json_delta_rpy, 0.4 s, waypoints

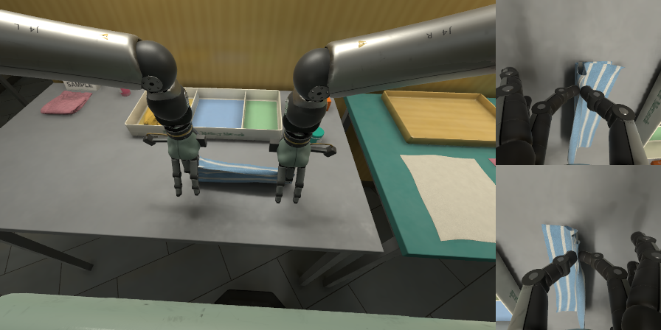R 475 -87 83, 5 0 -100, -100 2 -5, 0, tips 0 -10 144, 23 77 145, 0 7 146, -23 80 145. L 486 177 84, 7 0 -100, 100 -3 7, 0, tips 0 11 145, 23 -86 142, 0 -6 147, -23 -78 145. Base. Head 3 52. Camera 130 4 559, 61 3 -79, 5 -100 0

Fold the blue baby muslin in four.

{"right": {"position": {"x": -35.6, "y": -0.1, "z": -30.3}, "rotation": {"roll": 0.0, "pitch": -0.9, "yaw": 0.0}, "thumb": {"thumb_x": 0.0, "thumb_y": 23.7, "thumb_z": -12.7}, "index": {"index_x": 0.0, "index_y": 0.4, "index_z": -0.1}, "middle": {"middle_x": 0.0, "middle_y": -35.1, "middle_z": -23.7}, "ring": {"ring_x": 0.0, "ring_y": -0.1, "ring_z": 0.1}}, "left": {"position": {"x": -35.7, "y": 0.6, "z": -30.8}, "rotation": {"roll": 0.0, "pitch": -0.9, "yaw": 0.0}, "thumb": {"thumb_x": 0.0, "thumb_y": -25.5, "thumb_z": -14.4}, "index": {"index_x": 0.0, "index_y": -2.2, "index_z": -1.6}, "middle": {"middle_x": 0.0, "middle_y": 36.0, "middle_z": -26.0}, "ring": {"ring_x": 0.0, "ring_y": 0.1, "ring_z": 0.1}}, "base": {"forward": 0.0, "left": 0.2, "turn_left": 0.0}}
